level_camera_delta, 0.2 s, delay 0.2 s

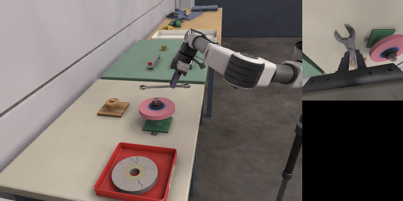R 66 484 985, -41 91 -1, -1 -2 -100, 21. Base. Camera 1467, -3 50 87, 100 7 0

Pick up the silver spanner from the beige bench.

R528563539501501501479 B500500500
